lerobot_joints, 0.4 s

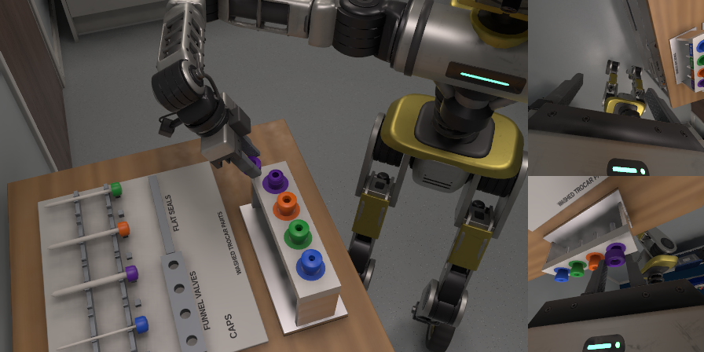R joints 96 88 -87 113 -56 97 -86, 302 -323 190, -21 45 -87, -91 -42 0, 33. L joints 151 40 -109 108 140 -98 64, 307 149 382, 0 0 -100, 0 -100 0, 110. Torso joints 423. Base. Camera 848 -81 910, -57 -23 -79, -37 93 0
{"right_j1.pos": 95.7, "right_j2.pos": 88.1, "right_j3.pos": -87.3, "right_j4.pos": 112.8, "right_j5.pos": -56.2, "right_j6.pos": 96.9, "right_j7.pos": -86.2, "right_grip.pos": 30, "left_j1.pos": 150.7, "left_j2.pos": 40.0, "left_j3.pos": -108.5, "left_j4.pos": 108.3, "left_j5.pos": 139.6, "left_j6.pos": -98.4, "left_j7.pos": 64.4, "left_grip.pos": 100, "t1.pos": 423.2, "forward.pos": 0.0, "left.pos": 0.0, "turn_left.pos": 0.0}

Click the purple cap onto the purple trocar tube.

{"right_j1.pos": 94.4, "right_j2.pos": 88.4, "right_j3.pos": -87.1, "right_j4.pos": 120.3, "right_j5.pos": -56.3, "right_j6.pos": 92.0, "right_j7.pos": -80.7, "right_grip.pos": 0, "left_j1.pos": 150.7, "left_j2.pos": 39.9, "left_j3.pos": -108.5, "left_j4.pos": 108.3, "left_j5.pos": 139.6, "left_j6.pos": -98.4, "left_j7.pos": 64.4, "left_grip.pos": 100, "t1.pos": 423.2, "forward.pos": -0.2, "left.pos": 0.0, "turn_left.pos": 0.0}
